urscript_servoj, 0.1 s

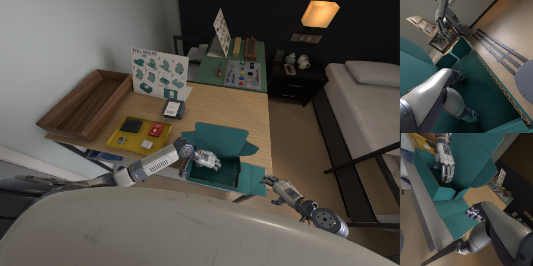R joints -42 19 18 123 66 -53 -53, 283 -270 938, 12 17 -98, 81 55 19, 77, tips 15 1 125, 21 93 125, 4 93 125, -12 93 122, -28 95 107. L joints 9 26 -46 105 49 -62 -50, 355 26 896, 9 -1 -100, 0 100 -1, 87, tips 15 5 125, 19 -98 125, 4 -98 125, -13 -99 122, -27 -98 106. Torso joints 903. Base. Head 11 57. Camera 114 13 1601, 53 11 -84, 20 -98 0
servoj([-0.7290, 0.3280, 0.3183, 2.1456, 1.1435, -0.9319, -0.9185]) # right
rq_move(52) # right
set_thumb([0.015, 0.001, 0.125]) # right
set_index([0.021, 0.093, 0.125]) # right
set_middle([0.004, 0.093, 0.125]) # right
set_ring([-0.012, 0.093, 0.122]) # right
set_little([-0.028, 0.095, 0.107]) # right
servoj([0.1646, 0.4622, -0.8096, 1.8289, 0.8547, -1.0756, -0.8645]) # left
rq_move(23) # left
set_thumb([0.015, 0.005, 0.125]) # left
set_index([0.019, -0.098, 0.125]) # left
set_middle([0.004, -0.098, 0.125]) # left
set_ring([-0.013, -0.099, 0.122]) # left
set_little([-0.027, -0.098, 0.106]) # left
set_torso([0.903])
set_base([0.000, 0.000, 0.0000])
set_head([0.1988, 1.0010])

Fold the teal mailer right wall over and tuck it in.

servoj([-0.8325, 0.3317, 0.3838, 2.0551, 1.5562, -0.8945, -1.3292]) # right
rq_move(47) # right
servoj([0.1624, 0.4609, -0.8162, 1.7781, 0.8698, -1.0576, -0.9014]) # left
rq_move(25) # left
set_thumb([0.015, 0.003, 0.124]) # left
set_index([0.021, -0.098, 0.125]) # left
set_middle([0.004, -0.098, 0.126]) # left
set_little([-0.028, -0.099, 0.106]) # left
set_torso([0.902])
set_base([0.000, 0.000, 0.0003])
